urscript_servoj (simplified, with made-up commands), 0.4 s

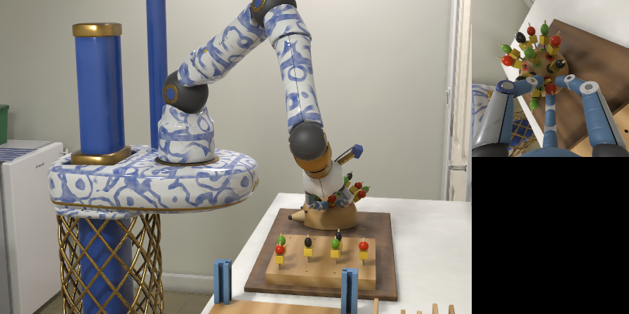R joints 26 48 -21 104 55 79 4, 430 -122 90, 13 75 -65, 13 -66 -74, 23, tips 0 -21 146, 15 9 146, -17 10 146. Torso joints 571. Base. Camera 558 -1656 503, -22 96 -20, 98 22 -1
servoj([0.4569, 0.8433, -0.3705, 1.8231, 0.9646, 1.3732, 0.0626])
rq_move(214)
set_thumb([0.000, -0.021, 0.146])
set_index([0.015, 0.009, 0.146])
set_middle([-0.017, 0.010, 0.146])
set_torso([0.571])
set_base([0.000, 0.000, 0.0000])

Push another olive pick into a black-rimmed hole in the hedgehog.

servoj([0.4648, 0.8360, -0.3767, 1.8113, 0.9528, 1.3899, 0.0708])
rq_move(210)
set_thumb([0.000, -0.020, 0.146])
set_index([0.018, 0.010, 0.146])
set_middle([-0.018, 0.010, 0.146])
set_base([0.000, 0.000, -0.0002])
